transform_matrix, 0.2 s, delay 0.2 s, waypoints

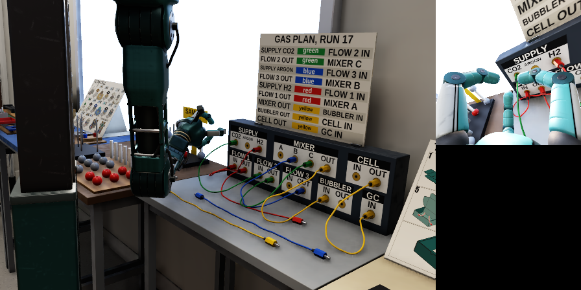R 380 442 195, 87 49 -2, 24 -46 -85, 35, tips 0 -25 137, 23 13 137, -22 13 136. Base. Camera -50 -882 456, 31 93 -22, 95 -31 3
matrix: 0.424 0.242 0.873 0.380 -0.740 -0.464 0.488 0.442 0.523 -0.852 -0.018 0.195; gripper: 0.035; thumb: 0.000 -0.025 0.137; index: 0.023 0.013 0.137; middle: -0.022 0.013 0.136
base: 0.000 0.000 0.000

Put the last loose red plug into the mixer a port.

matrix: 0.538 0.124 0.834 0.393 -0.660 -0.554 0.508 0.345 0.525 -0.823 -0.216 0.218; index: 0.023 0.013 0.136; middle: -0.023 0.013 0.136
